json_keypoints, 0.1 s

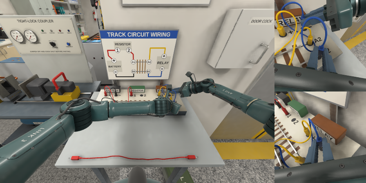R 674 -226 898, 48 69 -54, 82 -57 0, 12. L 558 -205 898, 65 -53 -54, -64 -77 -1, 12. Base. Head 0 37. Camera 116 0 1316, 80 0 -60, 0 -100 0
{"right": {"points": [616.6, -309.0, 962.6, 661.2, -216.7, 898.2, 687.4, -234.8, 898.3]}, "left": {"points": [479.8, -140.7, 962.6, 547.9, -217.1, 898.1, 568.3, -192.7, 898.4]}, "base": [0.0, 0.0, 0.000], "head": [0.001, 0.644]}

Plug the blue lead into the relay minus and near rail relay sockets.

{"right": {"points": [616.6, -309.0, 955.6, 666.1, -220.1, 891.2, 682.6, -231.5, 891.3]}, "left": {"points": [479.8, -140.7, 955.6, 551.7, -212.6, 891.1, 564.5, -197.2, 891.4]}}
